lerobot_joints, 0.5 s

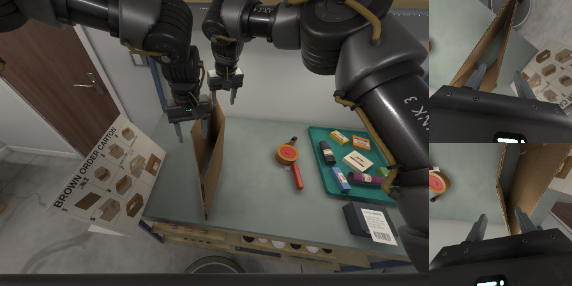R joints 113 -7 -119 54 -72 32 139, 648 -34 1217, 11 3 -99, -22 97 0, 60. L joints 124 8 -118 103 -59 34 18, 472 66 1217, -10 -2 -99, -23 97 0, 61. Torso joints 892. Base. Head 0 49. Camera 128 -1 1585, 65 0 -76, 0 -100 0
{"right_j1.pos": 112.7, "right_j2.pos": -7.1, "right_j3.pos": -119.2, "right_j4.pos": 54.0, "right_j5.pos": -72.4, "right_j6.pos": 32.1, "right_j7.pos": 139.2, "right_grip.pos": 55, "left_j1.pos": 124.1, "left_j2.pos": 7.9, "left_j3.pos": -117.5, "left_j4.pos": 103.0, "left_j5.pos": -58.6, "left_j6.pos": 33.7, "left_j7.pos": 18.5, "left_grip.pos": 55, "t1.pos": 892.1, "forward.pos": 0.0, "left.pos": 0.0, "turn_left.pos": 0.0, "pan.pos": -0.1, "tilt.pos": 49.3}

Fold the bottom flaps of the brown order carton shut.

{"right_j1.pos": 108.1, "right_j2.pos": -6.4, "right_j3.pos": -120.2, "right_j4.pos": 56.8, "right_j5.pos": -67.9, "right_j6.pos": 27.5, "right_j7.pos": 142.7, "right_grip.pos": 0, "left_j1.pos": 118.9, "left_j2.pos": 7.3, "left_j3.pos": -120.5, "left_j4.pos": 104.0, "left_j5.pos": -55.6, "left_j6.pos": 27.3, "left_j7.pos": 19.2, "left_grip.pos": 0, "t1.pos": 891.9, "forward.pos": 0.0, "left.pos": 0.0, "turn_left.pos": 0.0, "pan.pos": -0.1, "tilt.pos": 49.3}
